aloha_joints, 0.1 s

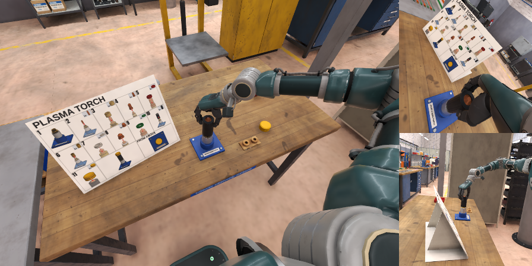R joints 99 72 -116 110 90 -36 -6, 503 -236 161, 0 0 -100, 75 66 0, 37, tips 15 20 124, 24 72 126, 6 72 125, -10 42 56, -22 41 51. Torso joints 767. Base. Head -24 53. Camera 121 -34 661, 55 -24 -80, -40 -92 0
[1.721, 1.260, -2.029, 1.920, 1.567, -0.620, -0.107, 0.38, 0.015, 0.020, 0.124, 0.024, 0.072, 0.126, 0.006, 0.072, 0.125, -0.010, 0.042, 0.056, -0.022, 0.041, 0.051, 0.767, 0.000, 0.000, 0.000, -0.413, 0.918]

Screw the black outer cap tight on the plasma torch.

[1.752, 1.263, -2.074, 2.012, 1.174, -0.653, 0.487, 0.23, 0.017, 0.042, 0.119, 0.022, 0.061, 0.123, 0.005, 0.062, 0.122, -0.011, 0.042, 0.056, -0.021, 0.041, 0.051, 0.768, 0.000, 0.000, 0.000, -0.413, 0.917]
